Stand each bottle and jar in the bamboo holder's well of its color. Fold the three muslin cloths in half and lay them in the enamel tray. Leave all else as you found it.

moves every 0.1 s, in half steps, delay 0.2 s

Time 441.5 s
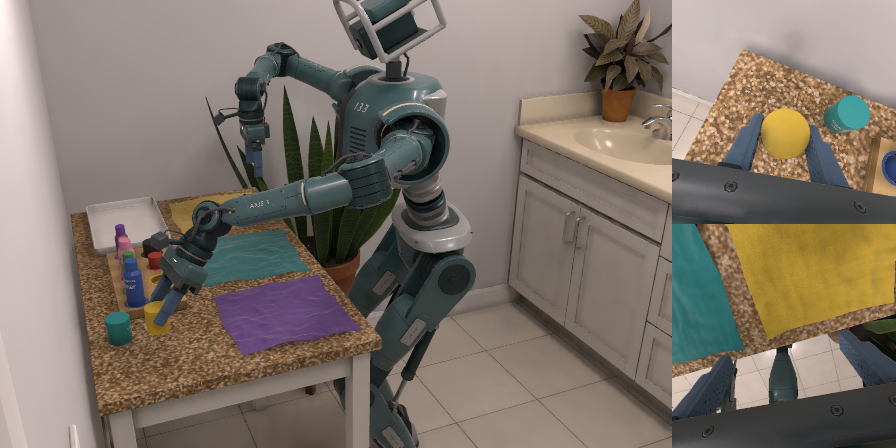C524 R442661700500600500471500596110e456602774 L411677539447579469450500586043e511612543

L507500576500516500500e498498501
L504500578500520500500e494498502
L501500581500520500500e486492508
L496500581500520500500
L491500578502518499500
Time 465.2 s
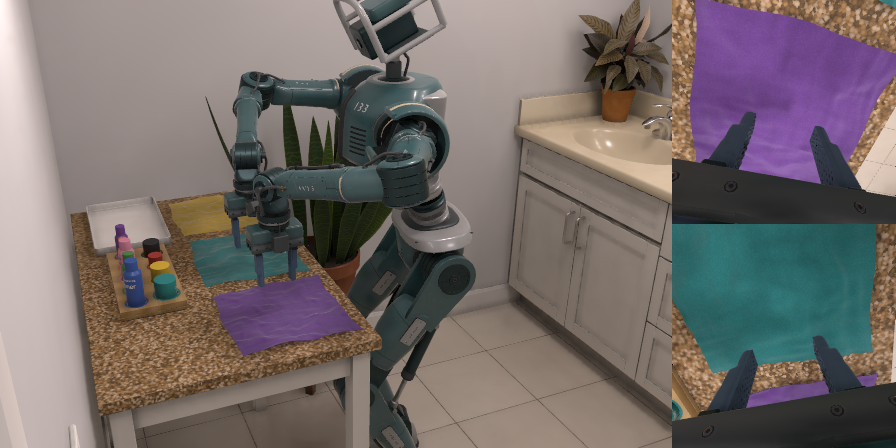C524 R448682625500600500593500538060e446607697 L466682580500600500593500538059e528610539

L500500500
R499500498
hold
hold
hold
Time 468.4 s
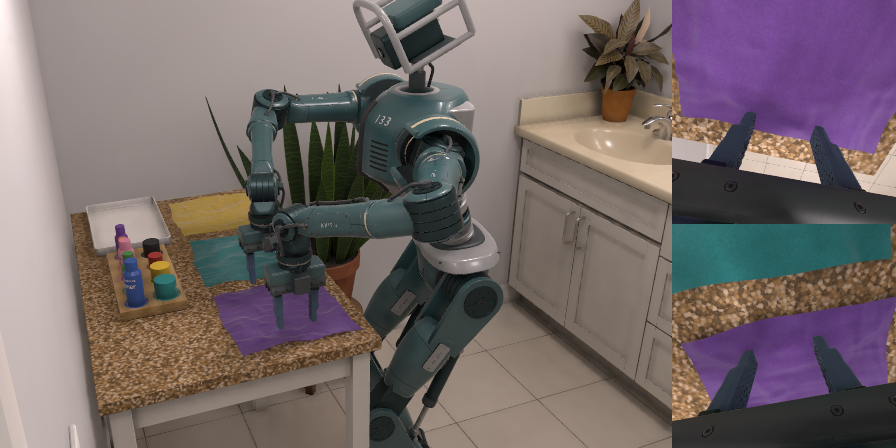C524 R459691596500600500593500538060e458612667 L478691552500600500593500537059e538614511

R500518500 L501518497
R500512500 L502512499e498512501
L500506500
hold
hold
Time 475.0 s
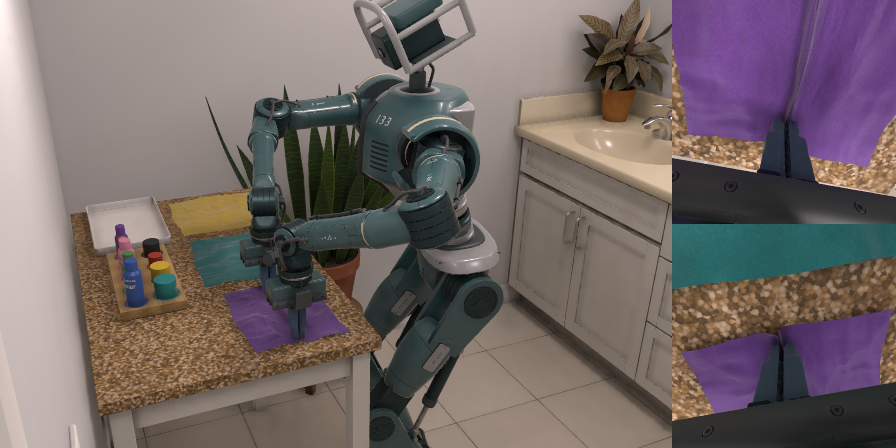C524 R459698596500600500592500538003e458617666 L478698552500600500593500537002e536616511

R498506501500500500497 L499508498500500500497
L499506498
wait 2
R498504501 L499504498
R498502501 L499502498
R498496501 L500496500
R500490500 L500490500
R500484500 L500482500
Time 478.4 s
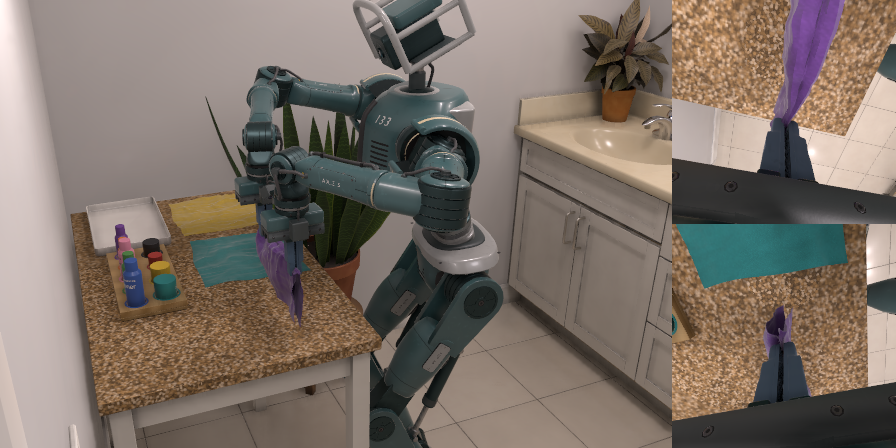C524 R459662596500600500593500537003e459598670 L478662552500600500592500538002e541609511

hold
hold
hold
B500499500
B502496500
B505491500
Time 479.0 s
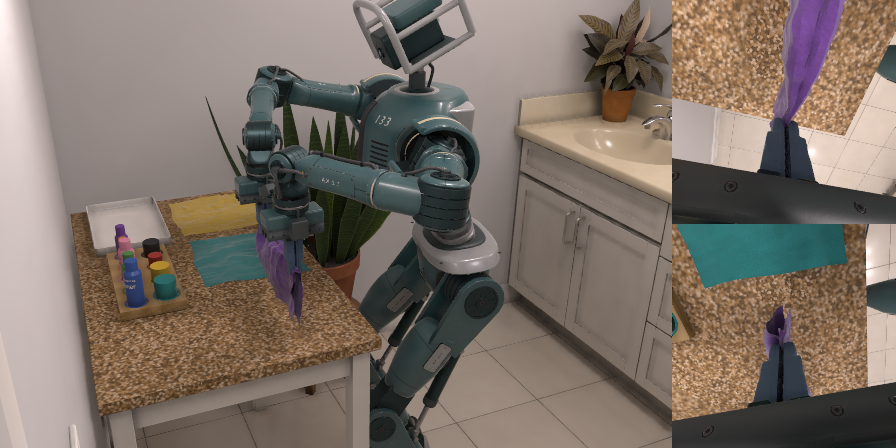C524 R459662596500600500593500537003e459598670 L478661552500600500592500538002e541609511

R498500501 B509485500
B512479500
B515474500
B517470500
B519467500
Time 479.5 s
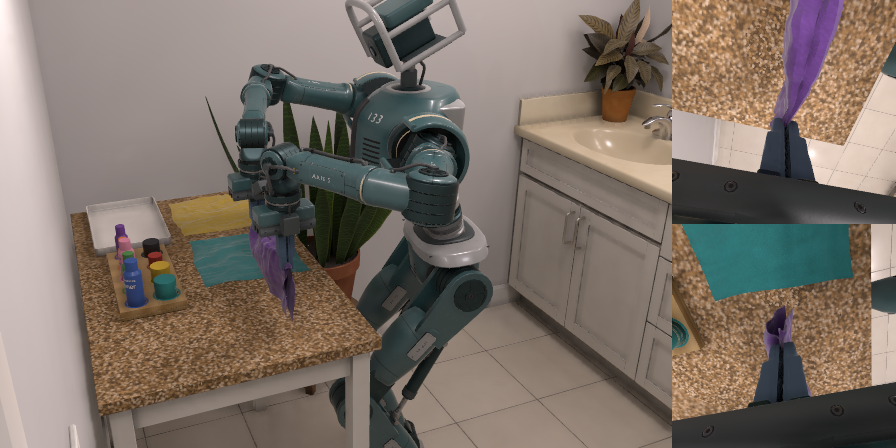C524 R454662602500600500593500537003e455598675 L473661558500600500592500538002e537609516

B520465500
B521464500
B521464500
B520464500
B519466500
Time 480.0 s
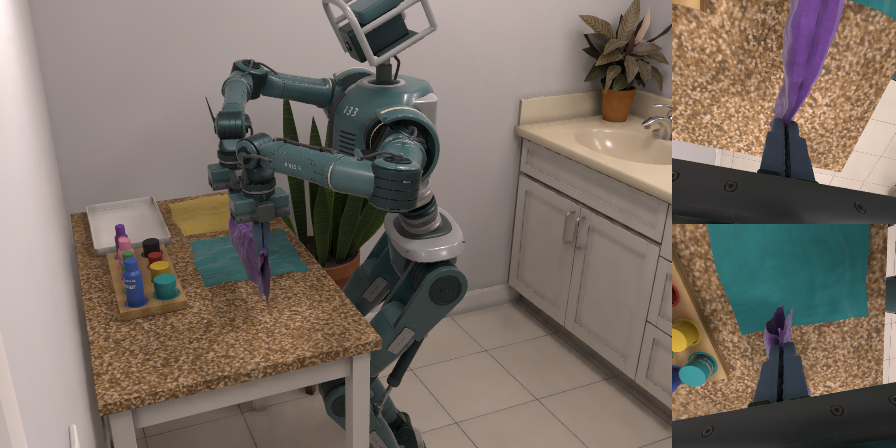C524 R440662618500600500593500537003e442598691 L459661574500600500592500538002e524609531

B518469500
B516473500
B513477500
B510482500
B507487500
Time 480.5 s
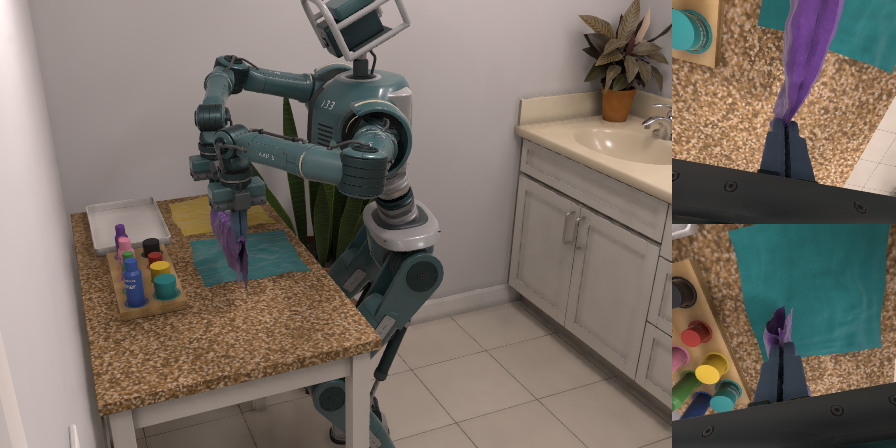C524 R427662632500600500593500537003e429598706 L446661589500600500592500538002e510609546

B504493500
hold
hold
hold
hold
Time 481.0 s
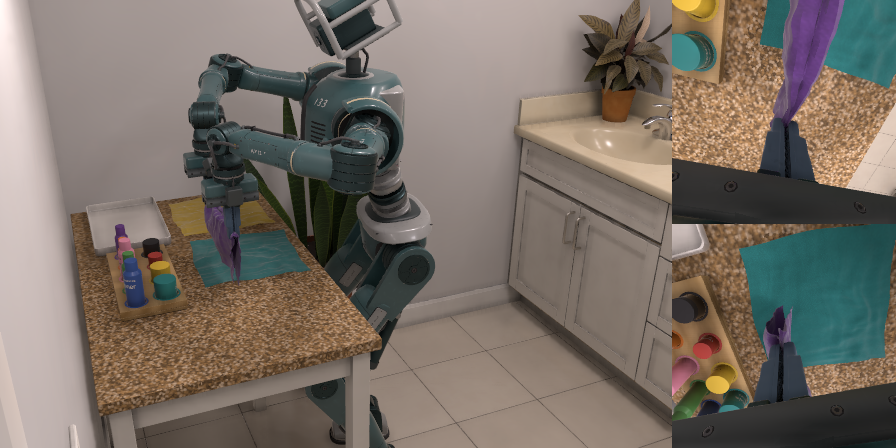C524 R424662637500600500593500537003e424598711 L443661593500600500592500538002e506609552

hold
hold
hold
Re512470493
Re526442490
Re535432485
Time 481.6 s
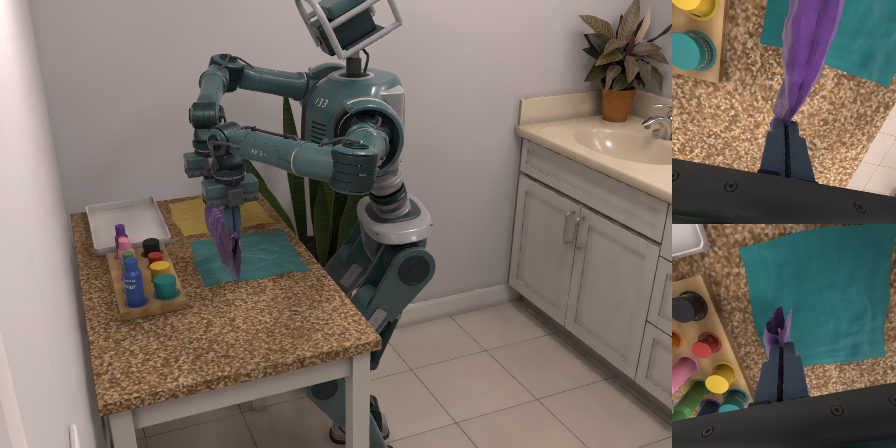C524 R424662636500600500593500537003e425598711 L443661593500600500592500538002e506609552

Re538438481
Re542444480
Re543450477
R500500500e546454474
Re548460473
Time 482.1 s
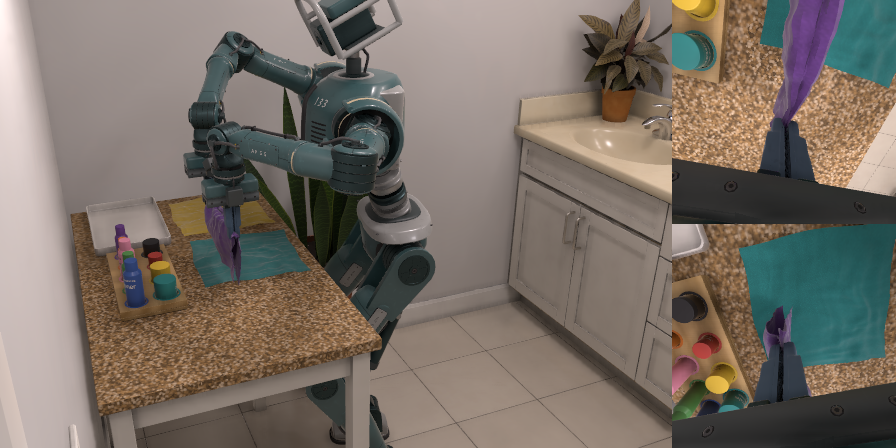C524 R424662636500600500593500538003e433583707 L443661593500600500592500538002e506609552

R498500501e537474480
Re518488491
hold
hold
hold
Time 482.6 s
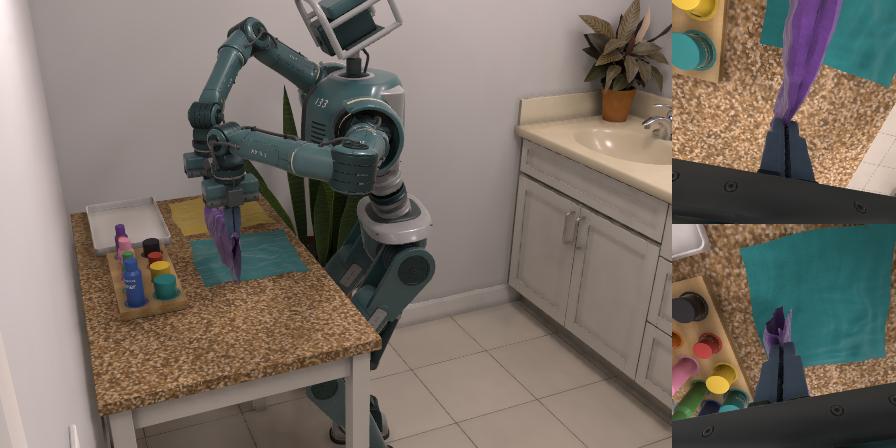C524 R424662636500600500593500538003e443574702 L443661593500600500592500538002e506609552

R499500503 L497500503
R496500508499500503500e492500512 L495500508499500503500
R492500514e486500520 L490500514
R491500521499500503500e484498525 L488498519499500503500
R484500525500500504500e482498530 L484498525500500504500
R482500530498500505500e478498538 L480500531498500505500
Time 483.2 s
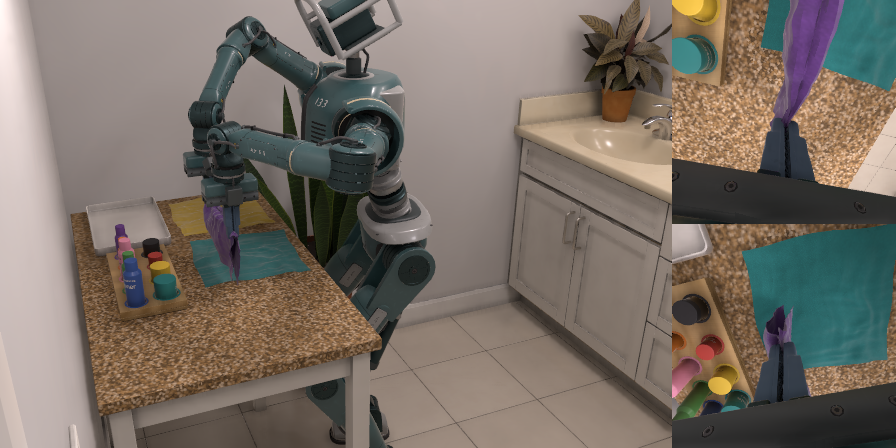C524 R423662638499600500593501538003e442574704 L442661594499600499592501538002e505608552

R479498536498500505500e476500543 L477500536498500505500
R476498539498500505500e479498546 L474498540496500508500
R473500542498500507500e485492546 L473498542497500510500
R472500545496500508500 L472498545496500508500
R471498547496500508500 L471498547498500507500
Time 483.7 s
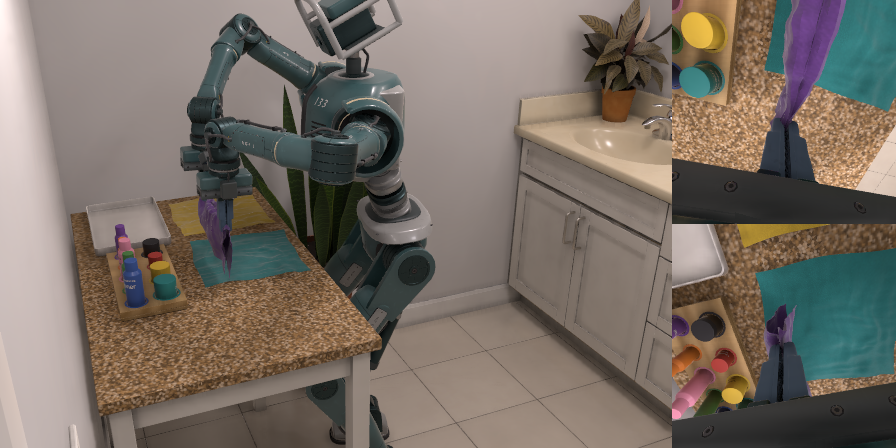C524 R419661645495600498592505538003e436574714 L437661602495600498592505538002e496605554

R470498550496500508500 L469498548496500508500
R470498550497500510500 L469500548497500510500
R470498550497500510500 L470500550497500510500
R471498547496500508500 L469498548497500510500
R472500545498500507500 L471498547496500508500e454480532
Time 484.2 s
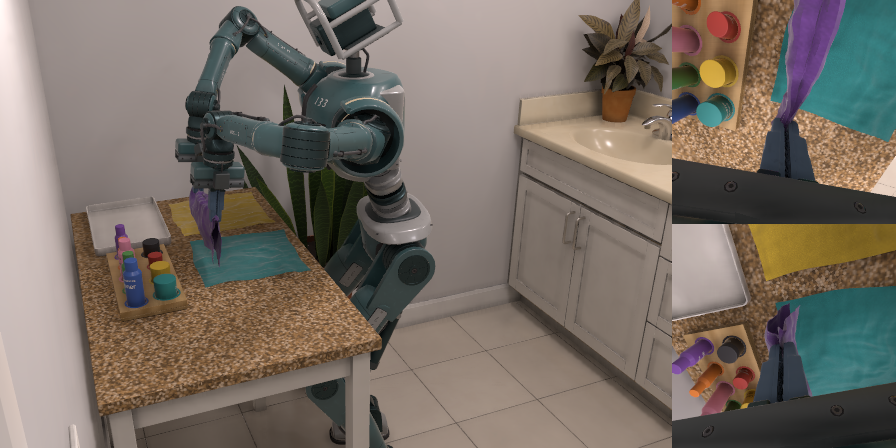C524 R411661658488599495592513538003e434570726 L430661614488599495592513538002e483600560

R473500542498500507500 L471498543498500507500
R475498541498500507500e492504548 L472498540498500507500
R478498538498500507500e486514552 L475498537498500507500
R479500534498500505500e486518548 L480500533498500505500
R482500526498500505500e490514540 L483500528498500505500
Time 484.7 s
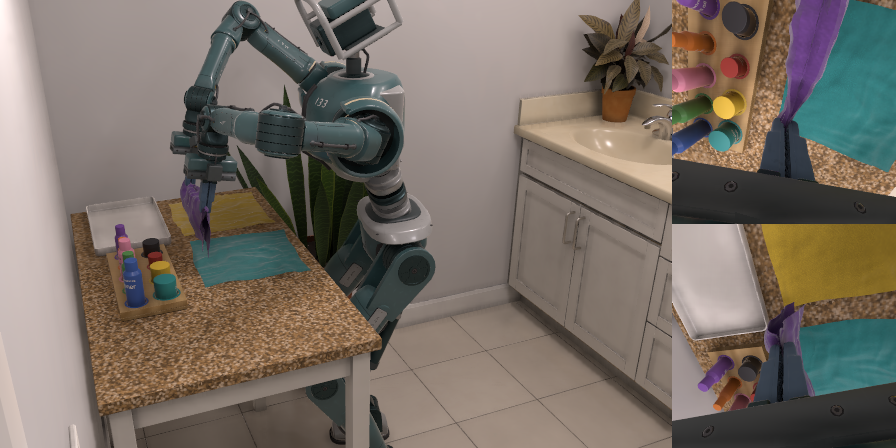C524 R403661671480598492590521537003e434569737 L421661627480598492590521537002e471596568

R487500522e493512533 L487500522498502505500
R491500516499500503500e494510524 L491500516
R493500509499500503500e494510519 L493500511
hold
hold
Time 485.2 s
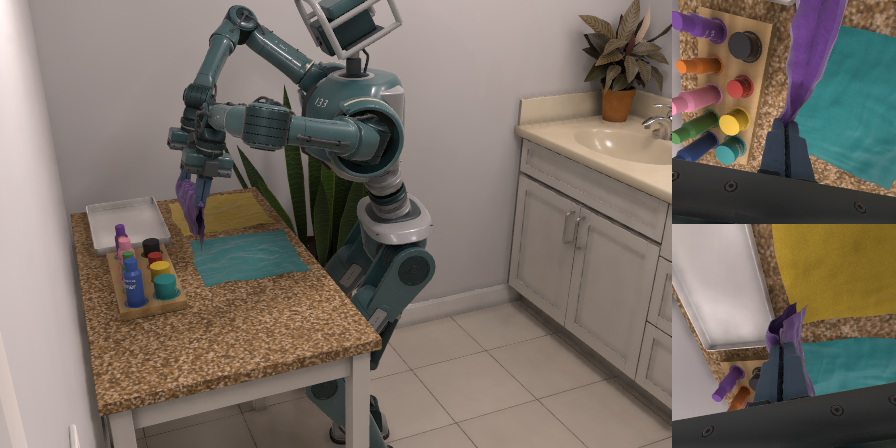C524 R399661678477597490589525537003e431573747 L417661634476597490590526536002e465595574

R500498500
hold
hold
hold
R500496500 L500496500
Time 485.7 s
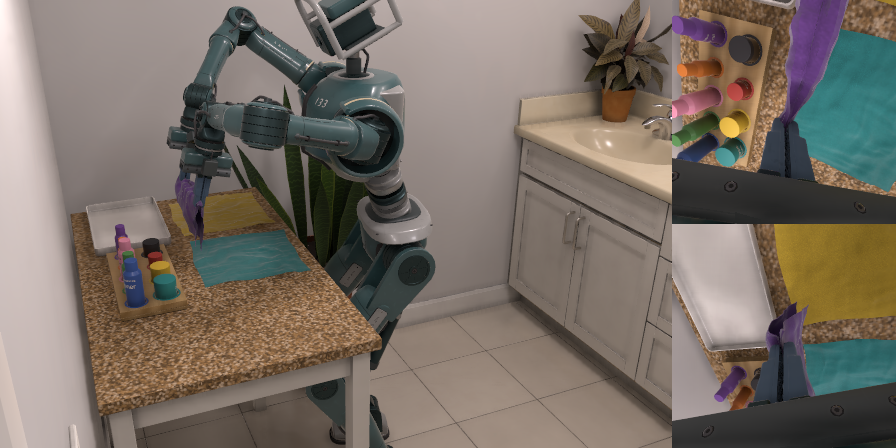C524 R398661678476597490589526537003e431573748 L417661635476597491590525536002e464595574

R500486500e498486501 L500484500e500484500
R500470500e498468501 L500468500e500466500
R500456500e500456500 L500454500e500454500
R500446500e503452503 L500446500e503452501
R500446500e503454503 L500448500e501454502
R500456500e501458502 L500456500e500458500
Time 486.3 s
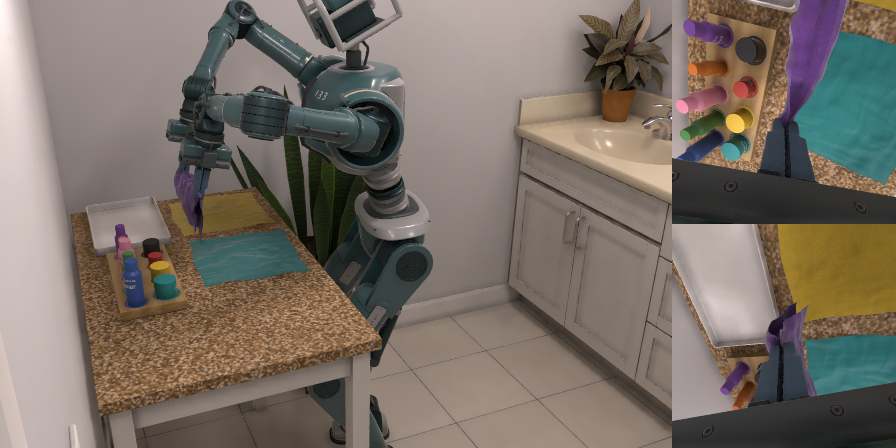C524 R398655678476597490589526537003e431568748 L417654635476597490590526536002e465589574

R500460500e500460500 L500460500e500460500
R500460500e500460500 L499460498e500460500
R500460500e500458500 L500460500e500458500
R500462500e499458498 L500460500e498458501
R500470500e497460497 L500468500e496462501
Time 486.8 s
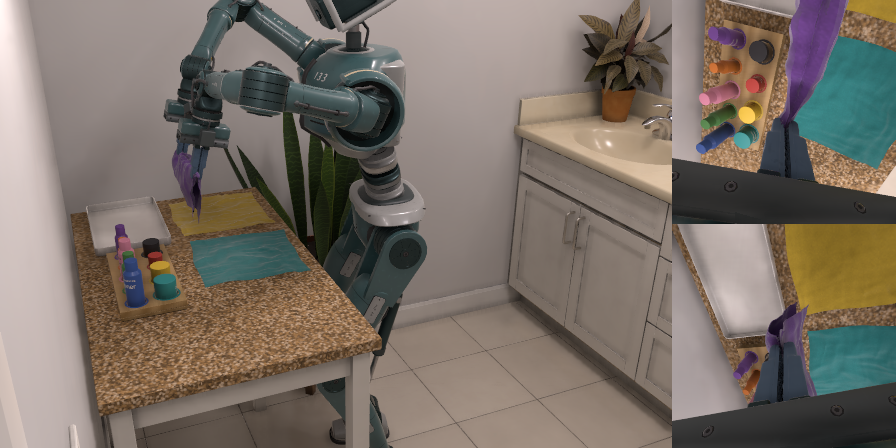C524 R398643678476597490589526537003e431556749 L417643635476597491590525536002e465577574

R500482500e497474497 L500484500e496476501
R500496500
hold
hold
hold
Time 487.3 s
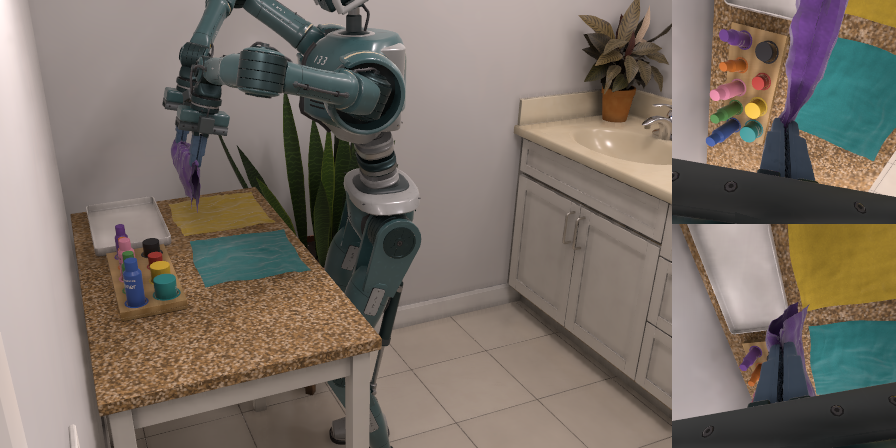C524 R398636678476597490589526537003e431549748 L417636635476597490590525536002e464569574

hold
hold
hold
R499500503 L498500501499498503500
R496502506 L495502504
R493504511 L493504511
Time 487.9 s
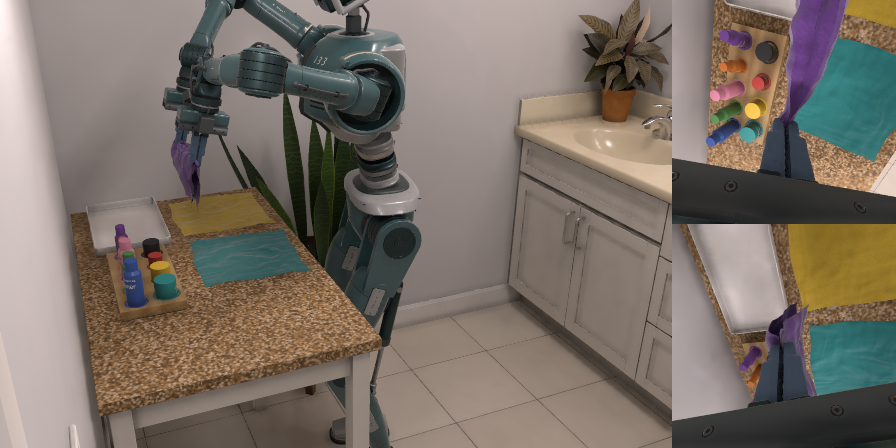C524 R398636678476597490589526537003e431549748 L417636635476597490590525536002e464570574

R490506514500502500500 L489508515
R486508518e493514520 L486510520
R483512523501500502500e488524526 L483510523501502502500
R479514529501500504500e491524527 L478512527503502503500
R475514531504502505500e490524525 L475516531504500505500
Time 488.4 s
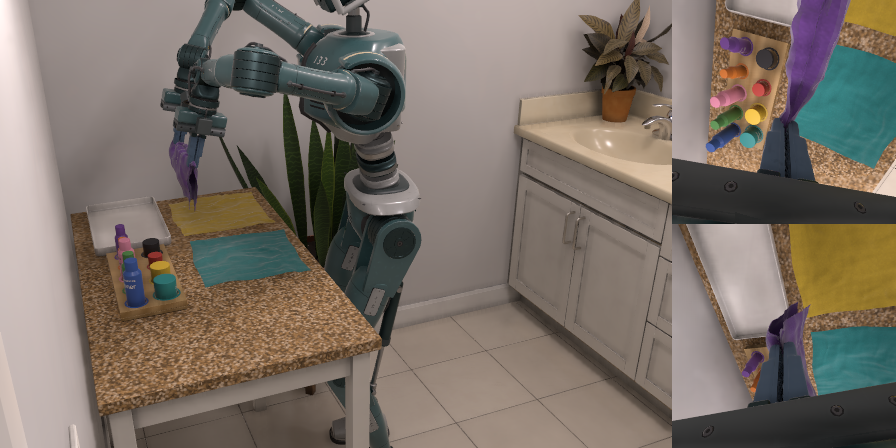C524 R396637682476597491590526536003e430550751 L414637639475596490589527537002e461570577

R474516533505502507500e490526525 L472516534505502507500
R471518537505502509500e493522522 L470518535505502509500
R467520538506502511500e493522522 L467520538506502511500
R464520539506504511500e491528522 L464520539507504512500
R462522540507504512500e489538528 L460522541508506514500
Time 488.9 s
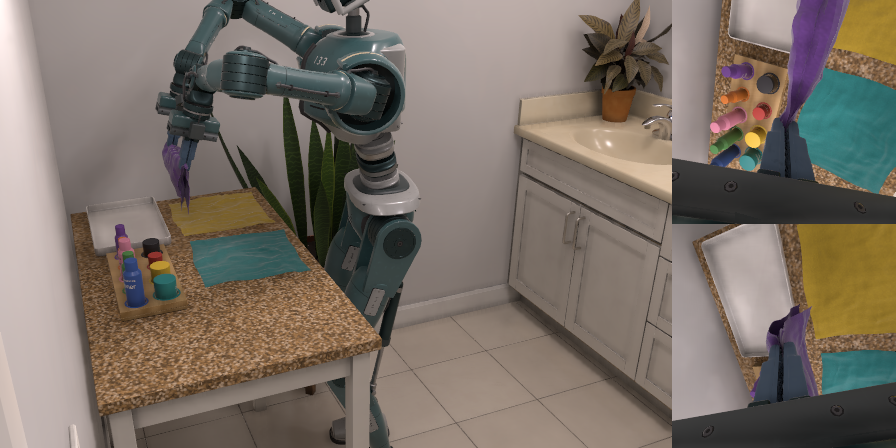C524 R389642691470595495588530536003e427557758 L407642647470595494588530537002e455572583

R458522541508504514500e491536522 L458522541508504514500
R455524540508506516500e492530518 L455524540508504514500
R453524539508506514500e491536516 L452524537508506516500
R449524536506504515500e492534514 L449524534506506515500
R444524534506504515500e492536512 L445524531504504516500
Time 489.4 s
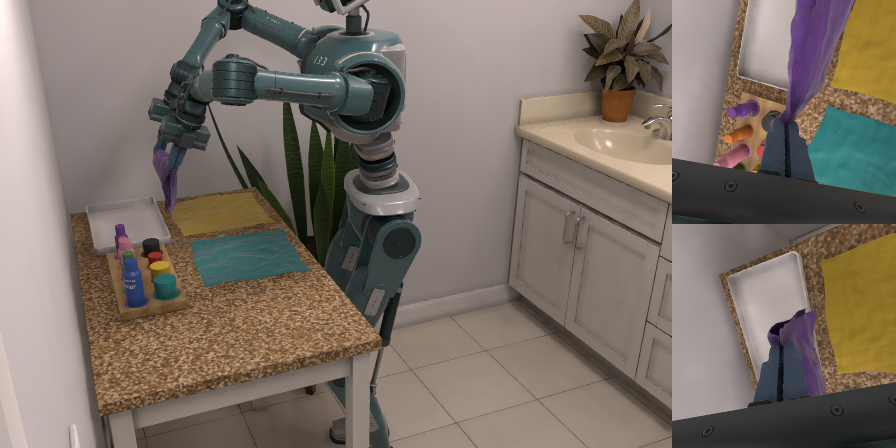C524 R378648702459591502586538535003e425565764 L396648658459591502586538535002e449577590

R440522527503504514500e491540510 L442522526501504515500
R439522521500504513500 L439522519500502513500
R438520512498502511500 L436520511500502511500
R436518505497500510500 L438518504497500510500
R437518498496500508500 L439516497496500508500
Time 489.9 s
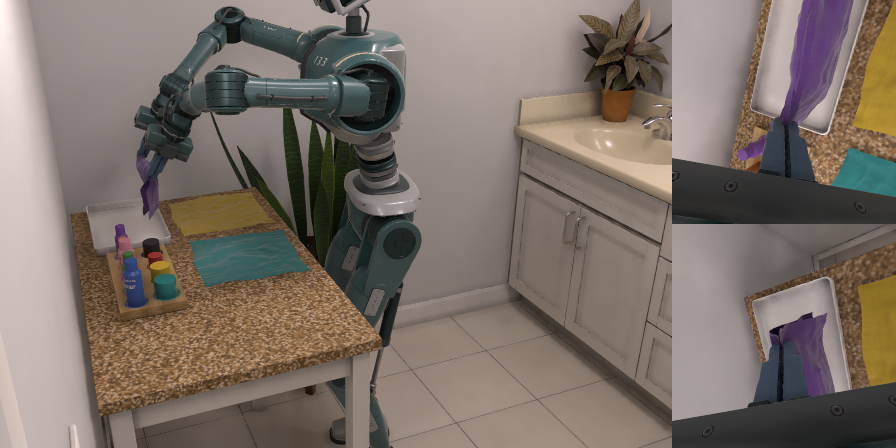C524 R363654709449585507582547533003e423575767 L381654666448585506581547534002e444584598

R438514494496500508500 L440516493498500507500e490514525
R441512490 L442514488498500507500
R444512487500498504500 L446512486
R448512486 L449512483
R451512484499500503500 L451512484
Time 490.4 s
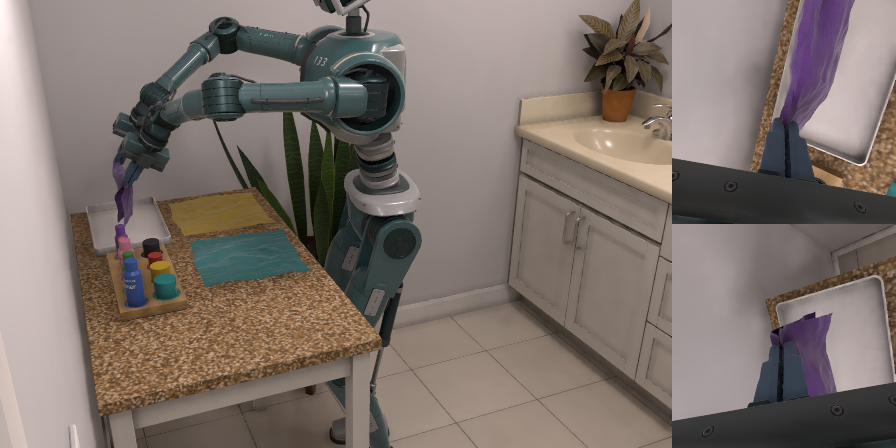C524 R346659708444583505579552532003e419582761 L365658664443582504578553532002e441589605

R456512485 L458512484
R460514485 L462512484
R465512487 L467512485
R470510490 L469512486
R475508490 L477510489
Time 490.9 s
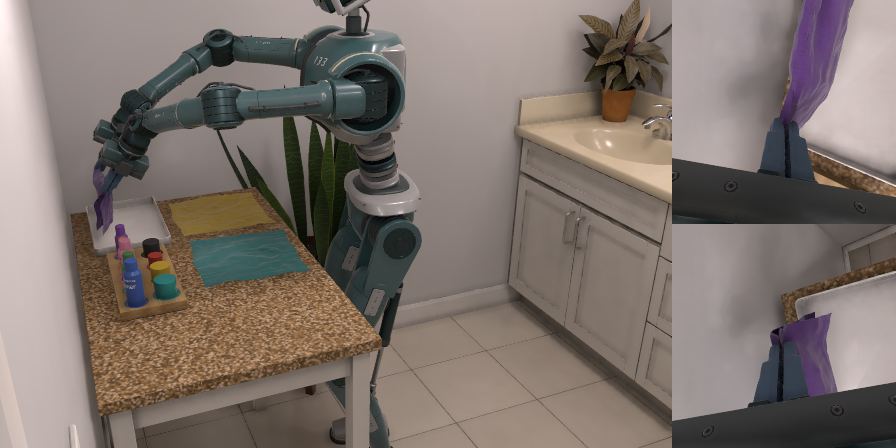C524 R334662704443582504579553532003e417588751 L353662660443582504578553533002e439595610

R480508493 L482508492
R487506494 L487506494
R490504497 L492504496
hold
hold
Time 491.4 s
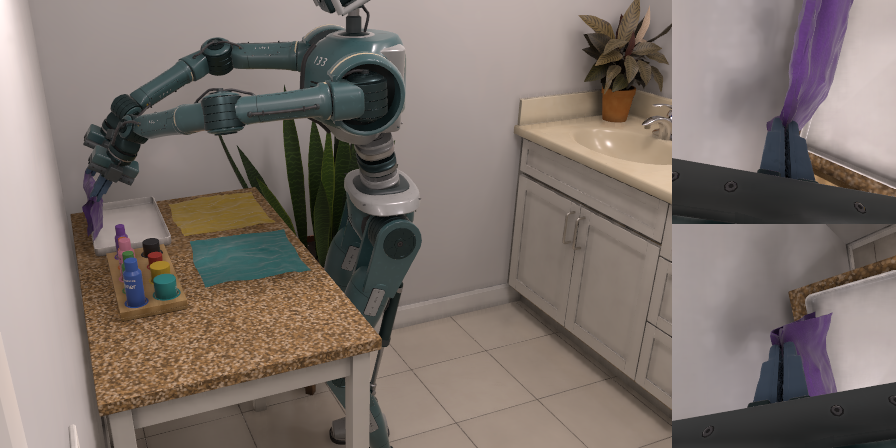C524 R329664702443582504579553532003e416593744 L347664658442582504578553533002e438599614

hold
hold
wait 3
R503502501 L502502499
R505506502 L504504500
R508508504 L505508502
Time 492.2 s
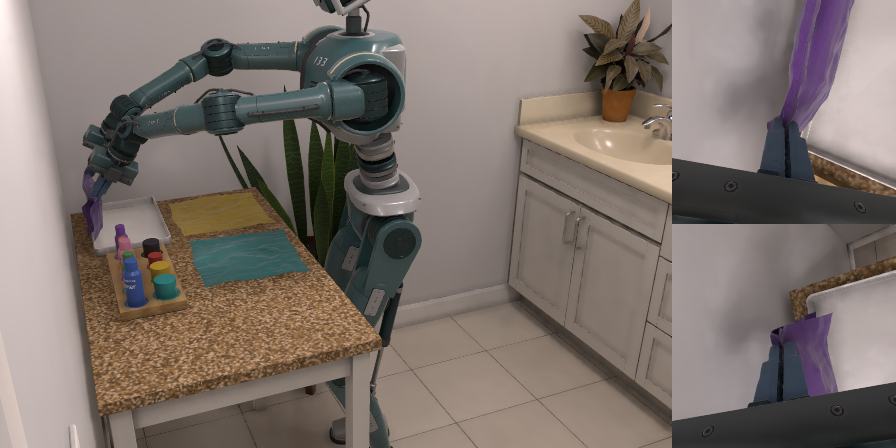C524 R329665702443582504579553532003e416594744 L347664658442582504578553533002e438599614

R508510504 L508510504
R510510505 L511512507
R513514506 L513514506
R513514506 L514516508e500494500
R517518504 L515516507e498494501
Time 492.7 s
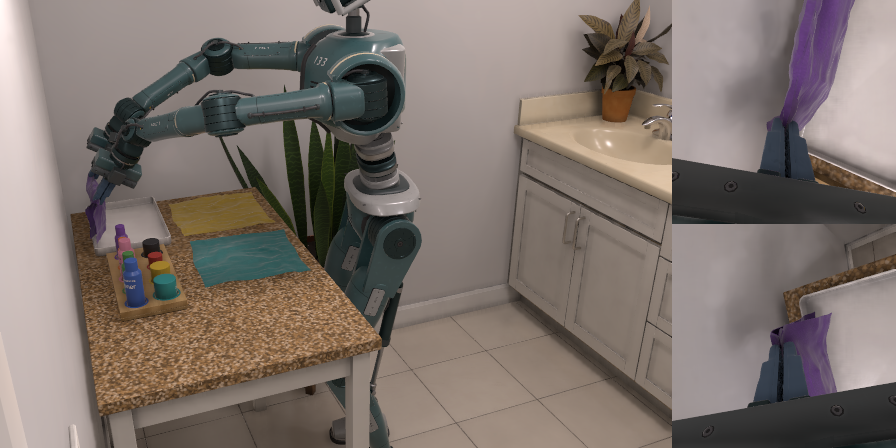C524 R331667703443582504579553532003e416594745 L349667659442582504578553533002e439600613

R517518506 L518516508e500502496
R520520507 L518518508
R520520507 L519520510
R522520507 L521520509
R522522509 L522522509
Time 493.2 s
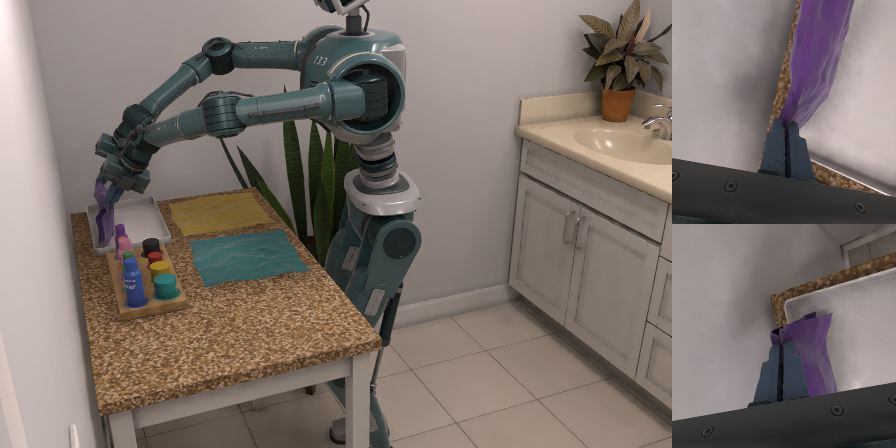C524 R336672705443582505579553532003e416594749 L353671661442582504578553533002e439600612

R522522509 L521522509
R522524509 L521522509
R523524511 L523522511
R523524511e503514520 L522524509e503506497
R522522509e503516520 L523524511e501504502
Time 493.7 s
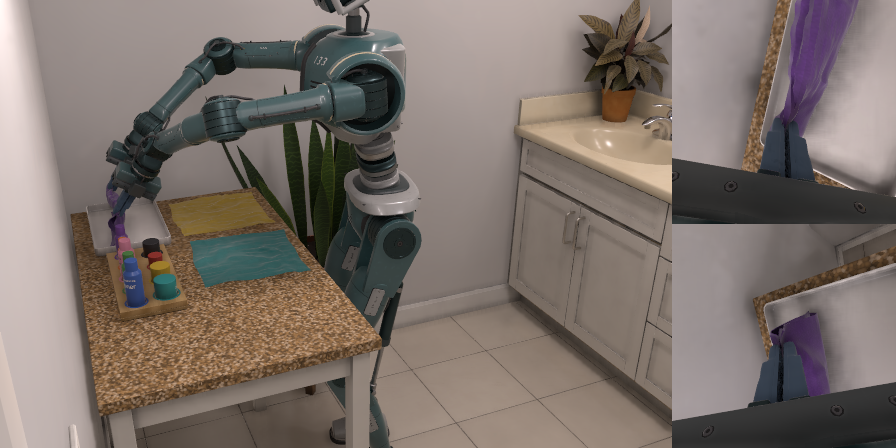C524 R342678707443582504579553532003e417595753 L359677664442582505578553533002e439602611

R522522509 L523524511e502508499
R522522509 L523524511e502510499
R521522509 L520522507498500501500
R521522509 L519522510
R520522507 L519522510
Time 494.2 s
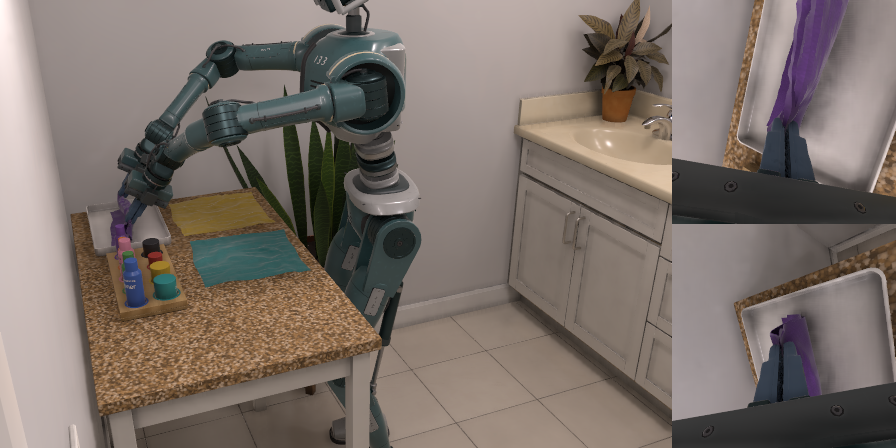C524 R348683709443582504578553532003e418598757 L365683666442582504578553533002e440604611

R520522507 L518520508
R517520506 L517518506
R515518507 L515518505
R514516508 L515518505
R513514506 L513516506
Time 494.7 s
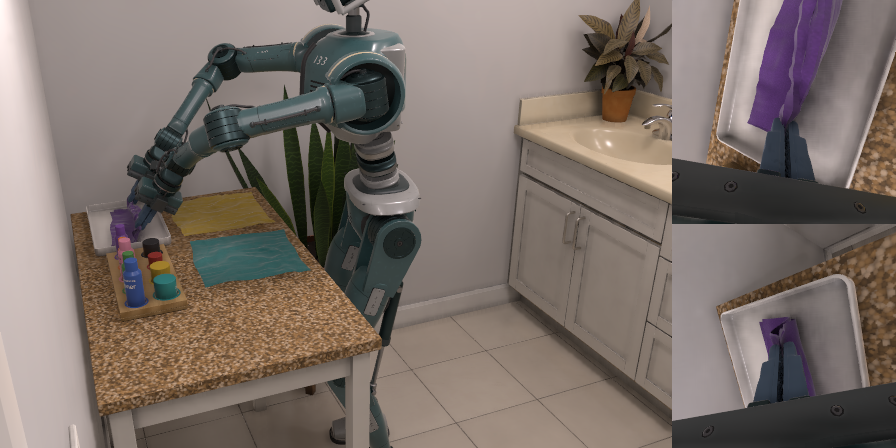C524 R353689711443582504578553532003e418600760 L370689668442582504578553532002e440607612

R512514504 L510512505
R508512504 L510510503
R505508502 L508510504
R505506502 L504506500
L503504501
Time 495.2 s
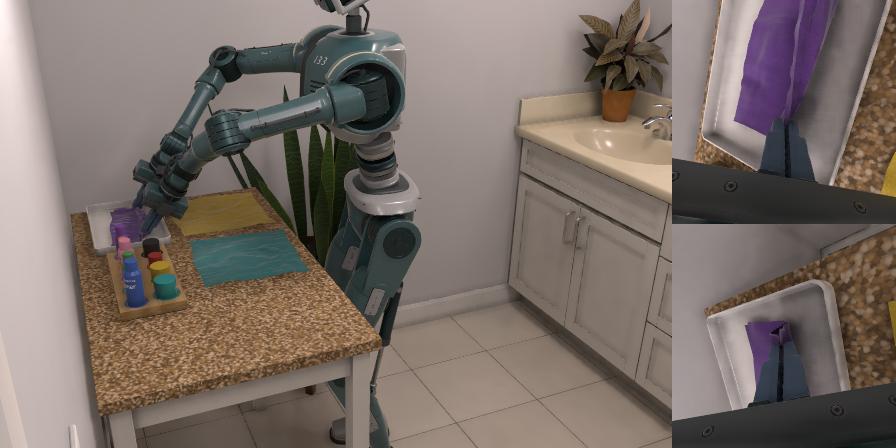C524 R356693713443582504578553532003e419602761 L373692670442582504578553532002e440610612

hold
hold
hold
R500500500500500500520 L500500500500500500520
hold
hold
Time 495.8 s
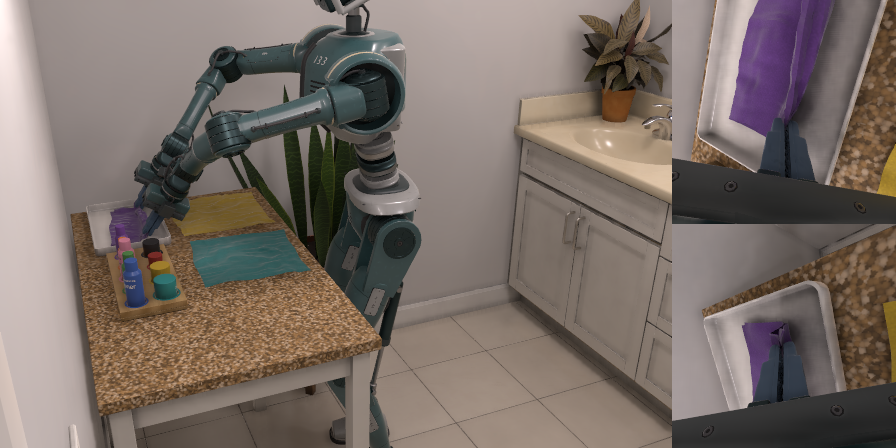C524 R356693713443582504579553532003e419602762 L374693670442582504578553532002e441610612

hold
hold
hold
hold
hold
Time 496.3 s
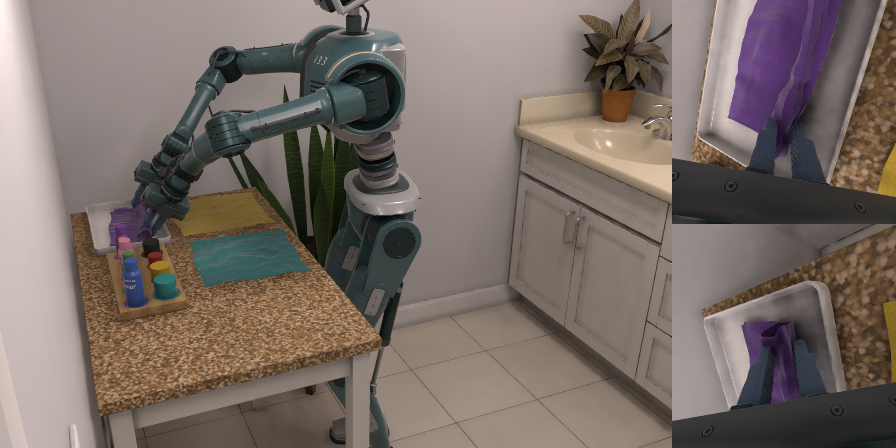C524 R356693713443582504579553532023e419602762 L374693670443582504578553532020e441610612

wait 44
R502498499 L500498500
R503496501 L503496501
R505492502 L505492502
R508490504 L507490502
R510486503 L511486502
R513484501 L514482503
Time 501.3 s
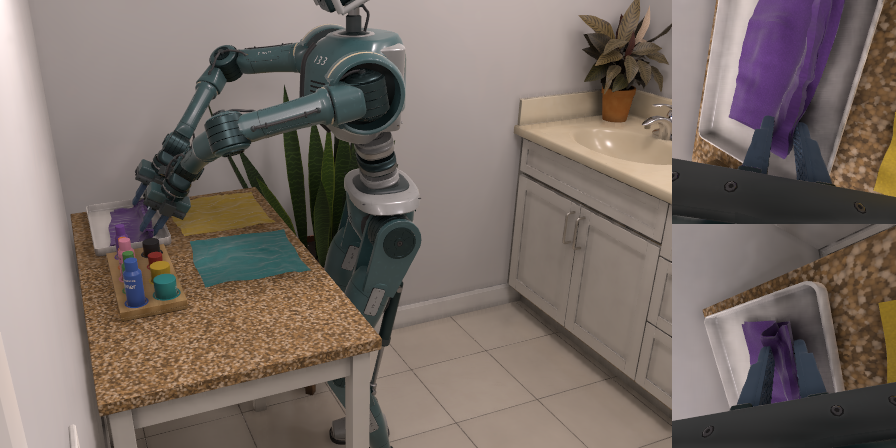C524 R357692713443582504579553532023e419602762 L375692670442582504578553532022e440610612

R516480503 L515478505
R519478506 L517478506
R520474507 L520476507e499480492
R524472506 L522472507e499476492
R524470506 L524468506e499476492
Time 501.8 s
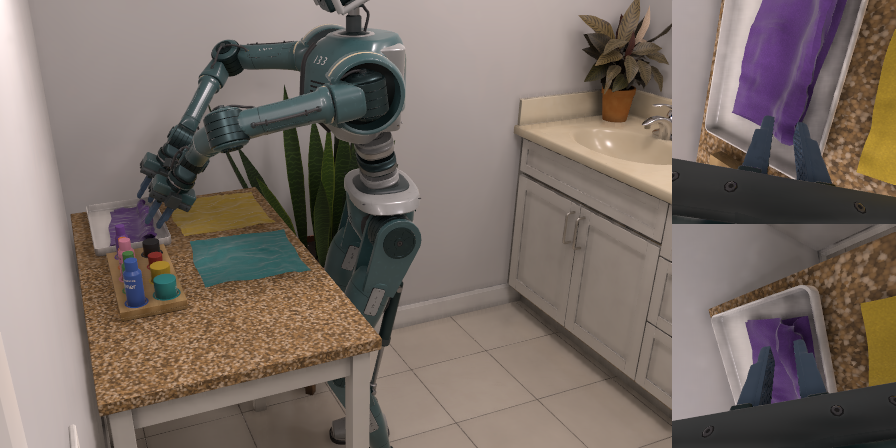C524 R361687714443582504578553532023e420599766 L379687671443582504578553532022e440607609

R527468505501500497500 L527468505501500497500e500474487
R533472498500500496500 L532470499500500496500e502476482
R537474490500500494503 L537476490500500496503
R540480481500500494500 L540480481500498494500
R544486475501500491500e497482493 L541486474499498492500
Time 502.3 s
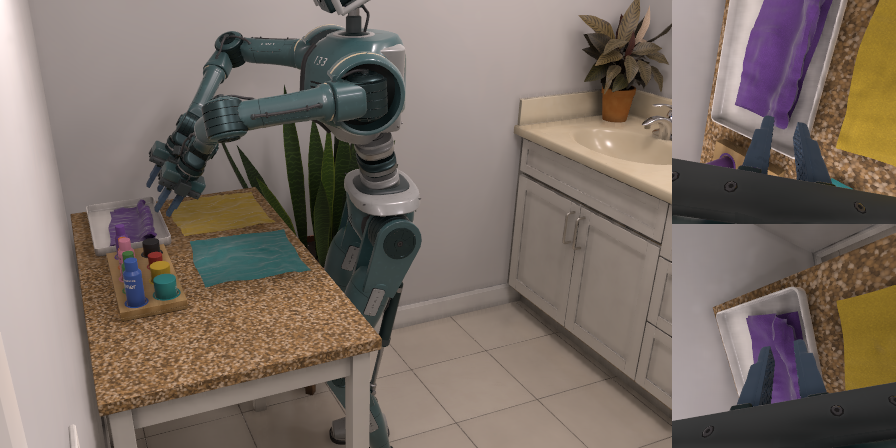C524 R369679715444583504579552532023e422593771 L386679671444583504579552532023e440600606

R544490470501498491500e494484483 L542490469500500489500
R544492469500498489504 L543494467500500489504
R547494465500500487500 L544494464500500487500
R546494463499500485503 L544494464499498485503
R546496463501500485500 L543496462501498485500
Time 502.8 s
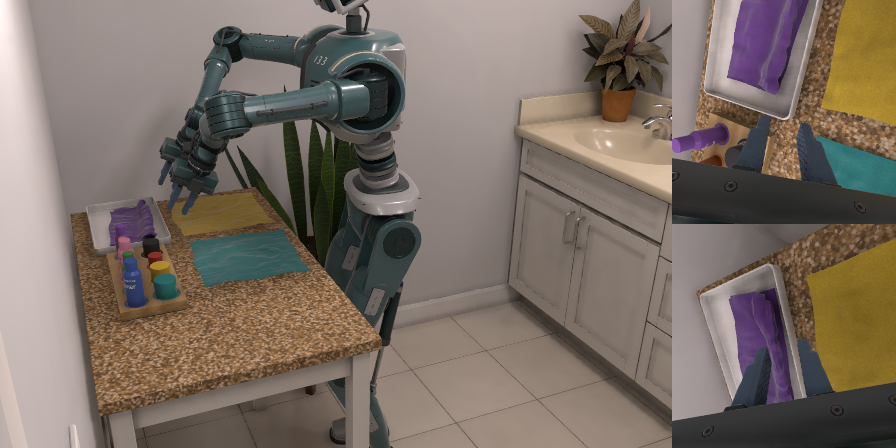C524 R380676708451587504583545533030e421589769 L398675664451587504583545533029e444596597

R545496462500498483503 L545498460500500483503
R547496461500500483500 L545498460500500483500e521480466
R549498460497500482503 L545498460499500481503
R548500463497500482500e493498475 L545498460499500481500
R548500463499500481503 L546500457497500482503
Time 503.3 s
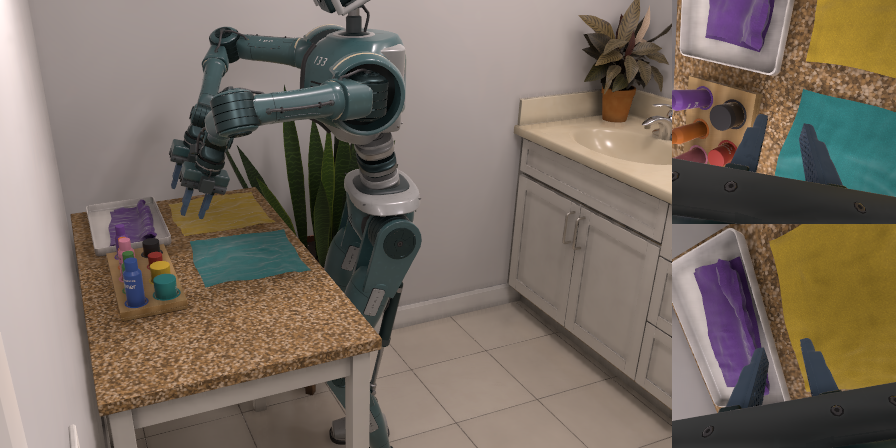C524 R393675697465593504589532533039e419589763 L409674653464593503588533533038e449592587

R547502461500500483500 L547504459497500482500
R547504461498500484500 L545504460499500481500
R545504462498500484500 L543504460500500483500
R545504462498500484505 L543506460498500484505
R544506464498502484500 L543508462496502484500
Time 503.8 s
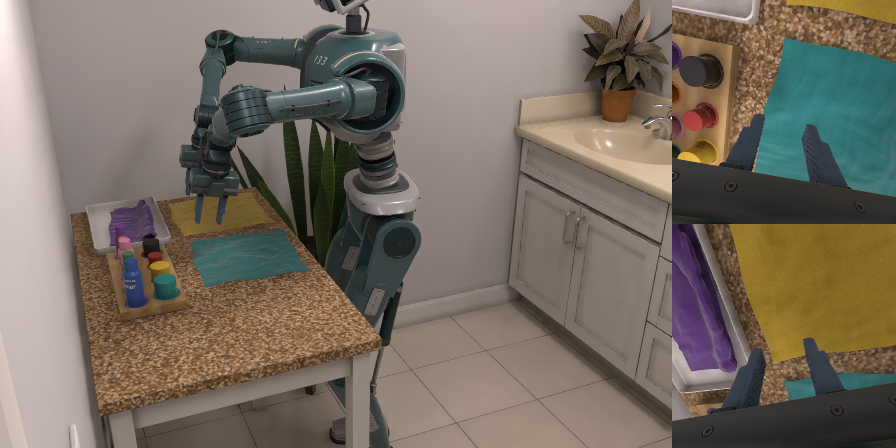C524 R405675687480598502593518532042e417590755 L421675642480598502593518533041e456589578

R542508465497502486500 L542508463497502486500
R540508466498502488500 L540508464500502487500
R540510466498500490503 L540510464500500489503
R539512468499500492500 L537512467498500490500
R536514471499502492500 L536514471499500492500
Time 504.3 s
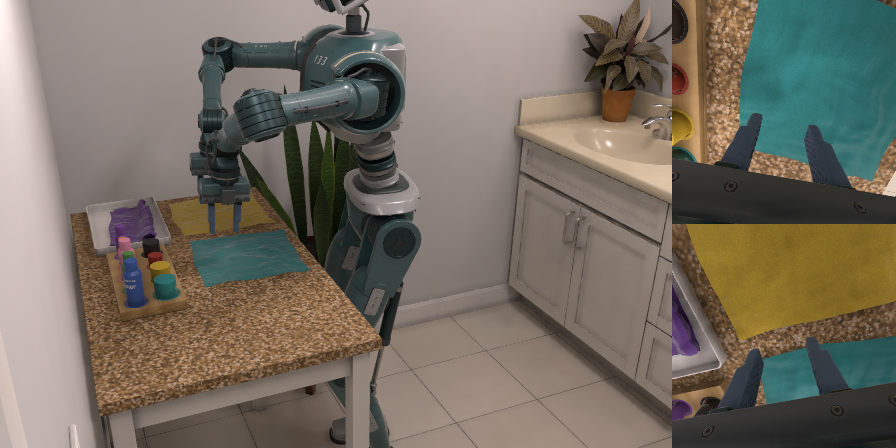C524 R417676677493600500595507531050e416593748 L432677632492600501595507531049e463589570

R533516475500502494500 L534516472498500494500
R533516475500500494500 L533518473498502494500e518498487
R529518476 L528518477e518504487
R526520479 L525518480501500497500e527520481
R522520485 L525520482e529530481
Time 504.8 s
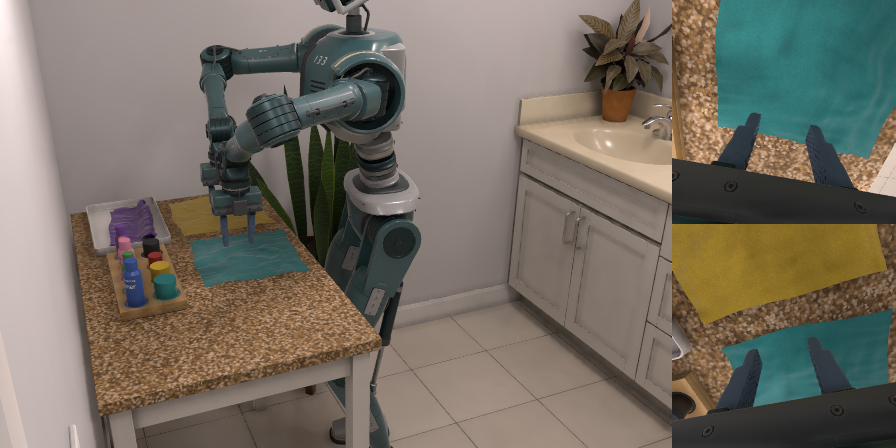C524 R426680670499600500595500530050e416597740 L441681625499600500595501531049e470590565

R518518487499500498500e502508482 L520520486499500498500e518522487
R517518489 L517520489
R514518491 L512518491
R511516494 L511516494
R507512495 L507512495
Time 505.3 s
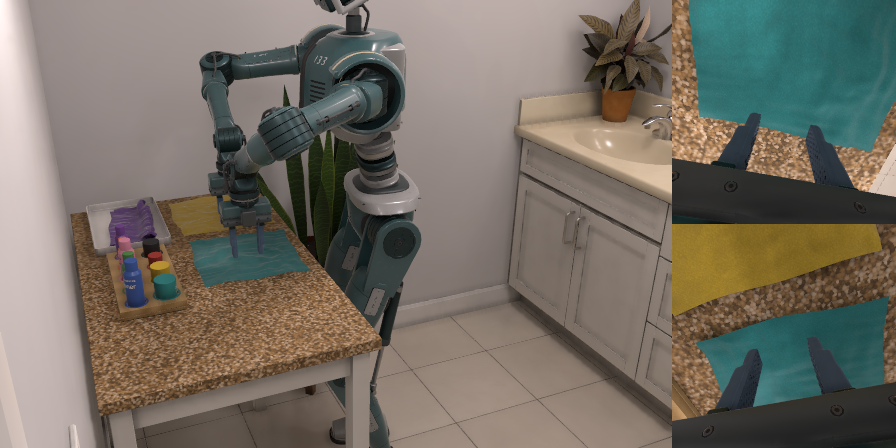C524 R432686666501600500595500530050e416601734 L447686621500600500595500531049e475595561

R504510499 L506510498
hold
R500502500
L500500500
hold
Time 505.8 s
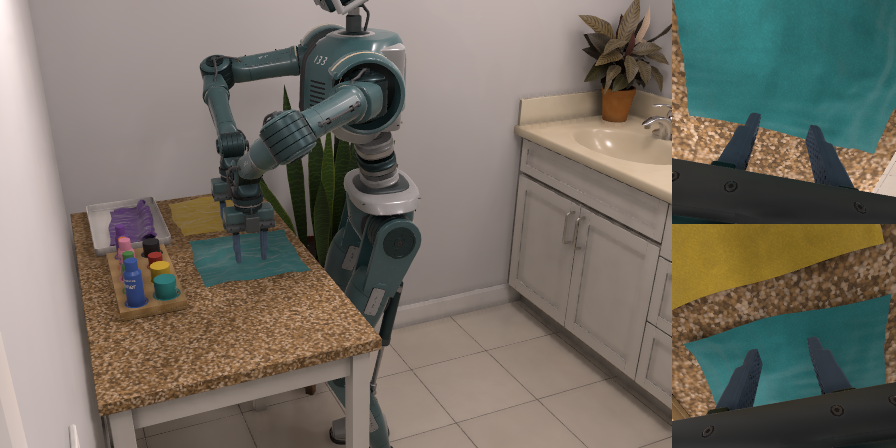C524 R433688665500600500595500530050e417603732 L448688620500600500595500531049e477596561

hold
R500504500 L500504500
R500508500500500500493 L500508500500500500493
R500514500 L502514499
R499518498 L502518499500500500497e502516499
R499520498 L502522499e506524498
R499522498 L502522499e504526500
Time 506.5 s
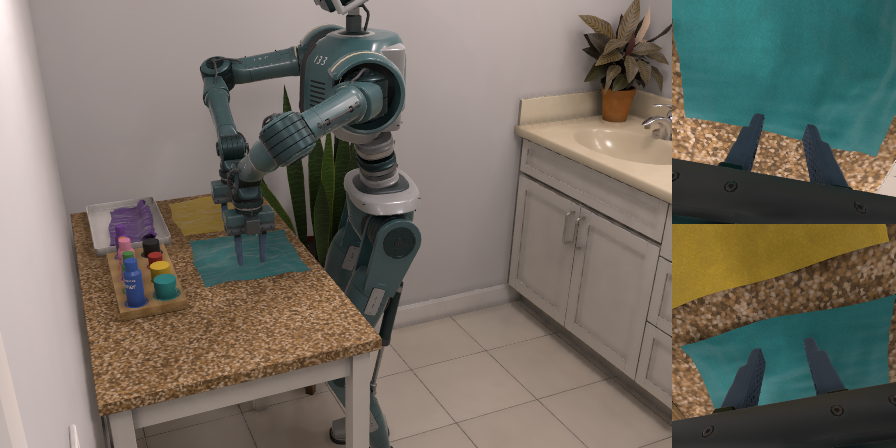C524 R433690665501600500595499530043e417604732 L448690620500600500595500531040e476597561

R499522498 L502522499
R502520499 L500520500
R502514499500498500497 L500514500
R500510500500500500497 L500510500
hold
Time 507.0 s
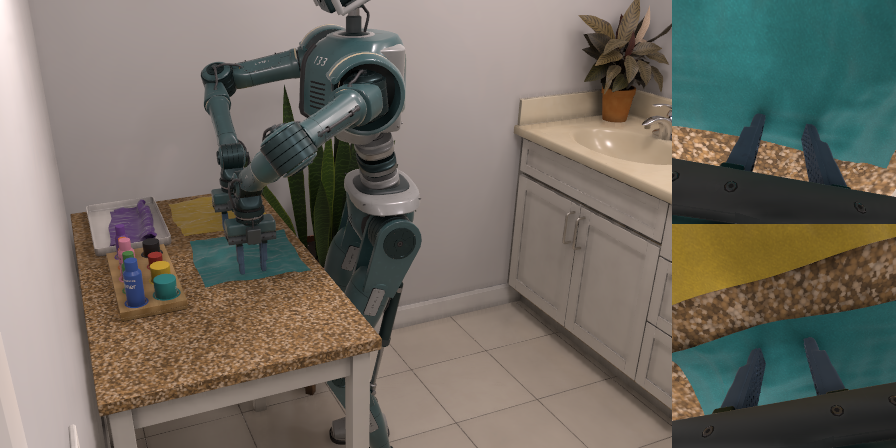C524 R433696665501600500595500530043e417607731 L449696620500600500595500531040e477603561

hold
hold
R500500500
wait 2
R500502500 L500502500
R500504500 L500504500
R500506500 L500506500
R500506500 L500506500
